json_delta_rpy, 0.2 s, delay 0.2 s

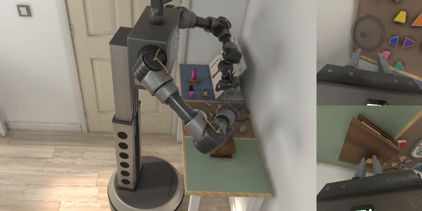R 451 -104 96, 21 29 -93, -82 57 0, 19. L 481 247 113, 33 -1 -94, -93 -18 -33, 47. Base. Camera 315 -1300 1285, -14 75 -65, 98 21 3

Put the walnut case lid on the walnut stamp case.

{"right": {"position": {"x": -0.3, "y": 0.3, "z": 0.1}, "grip": 0.00}}
